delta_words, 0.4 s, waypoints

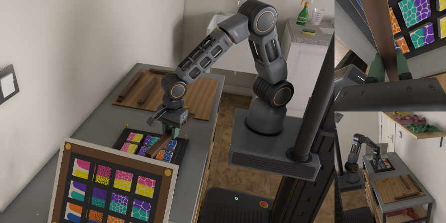R 38 633 851, 0 100 1, -85 0 52, 25. Base. Camera 737, 2 54 84, 100 -4 0

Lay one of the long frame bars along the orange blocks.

R right 20 down 29 near 74 ccw 17 close 25 B500500500
